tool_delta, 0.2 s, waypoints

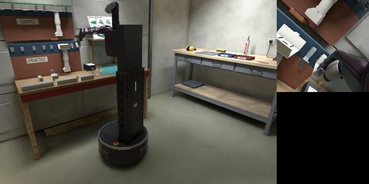R -678 218 2106, -19 95 26, -53 -32 78, 0, tips 12 33 103, 20 42 105, 5 42 105, -8 36 47, -18 35 42. Base. Camera 1301, 0 36 93, 100 -1 0

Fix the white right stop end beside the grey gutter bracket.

R500497507497500500500t509543465i491474483m497475479r500499501l501499501 B500500500
